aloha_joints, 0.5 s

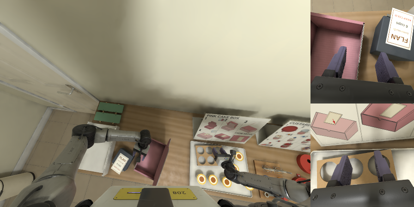R joints -2 70 -88 96 -68 -51 -33, 169 -465 87, 73 0 -68, -1 -100 0, 46. L joints 38 24 -104 100 -105 90 -118, 141 112 127, -65 28 -70, 40 92 0, 60. Torso joints 748. Base. Head 0 69. Camera 216 0 931, 36 0 -93, 0 -100 0
[0.661, 0.425, -1.819, 1.744, -1.838, 1.572, -2.064, 0.64, -0.028, 1.230, -1.528, 1.675, -1.189, -0.897, -0.581, 0.49, 0.748, 0.000, 0.000, 0.000, 0.000, 1.200]

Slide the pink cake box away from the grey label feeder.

[0.616, 0.376, -1.840, 1.577, -1.866, 1.508, -2.160, 0.64, -0.028, 1.229, -1.527, 1.677, -1.186, -0.897, -0.581, 0.49, 0.748, 0.000, 0.000, 0.000, -0.001, 1.200]
